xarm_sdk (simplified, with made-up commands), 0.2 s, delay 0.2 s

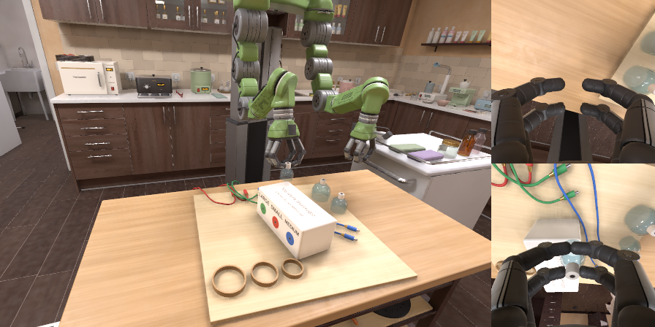R 470 -329 154, 26 -5 -97, 18 98 -1, 0, tips 18 -9 130, 18 4 130, -18 14 130, -18 -17 130. L 529 -3 127, 0 0 -100, 0 -100 0, 20, tips 18 18 130, 18 -18 130, -18 -18 130, -18 18 130. Base. Camera 947 -859 479, -72 56 -41, 60 80 5
right.set_servo_cartesian([469.6, -328.9, 154.1, -179.6, 15.2, 169.5])
right.set_gripper_position(0)
right.move_thumb(18.4, -8.8, 130.5)
right.move_index(18.4, 4.3, 130.3)
right.move_middle(-18.4, 14.4, 130.4)
right.move_ring(-18.4, -16.9, 130.5)
left.set_servo_cartesian([529.4, -3.4, 127.1, -179.9, 0.1, 0.0])
left.set_gripper_position(133)
left.move_thumb(18.4, 17.9, 130.4)
left.move_index(18.4, -17.8, 130.4)
left.move_middle(-18.4, -17.8, 130.4)
left.move_ring(-18.4, 17.8, 130.4)
base.move(0.0, 0.0, 0.0)

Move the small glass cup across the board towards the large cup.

right.set_servo_cartesian([436.3, -265.9, 140.0, -179.9, 15.2, 176.9])
right.move_thumb(18.4, -7.5, 129.6)
right.move_index(18.4, 2.2, 129.3)
right.move_middle(-18.4, 11.0, 129.0)
right.move_ring(-18.4, -13.7, 128.7)
left.set_servo_cartesian([529.6, -3.3, 127.0, -180.0, 0.0, 0.0])
left.set_gripper_position(135)
left.move_thumb(18.4, 17.8, 129.6)
left.move_index(18.4, -17.8, 130.7)
left.move_middle(-18.4, -17.8, 130.7)
left.move_ring(-18.4, 17.8, 130.7)
base.move(0.1, -0.1, 0.0)
